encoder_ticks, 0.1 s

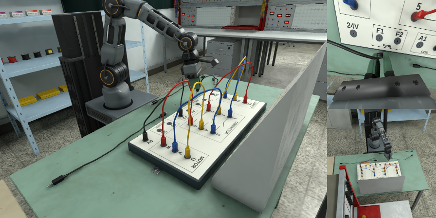R joints -20 8 114 0 48 0, 455 140 100, 17 6 -98, 33 -94 0, 12. Torso joints 341. Base. Camera 906 -589 431, -59 66 -46, 76 64 -5
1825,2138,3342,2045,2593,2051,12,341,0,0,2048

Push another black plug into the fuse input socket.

1808,2123,3373,2003,2502,2170,0,341,0,0,2048
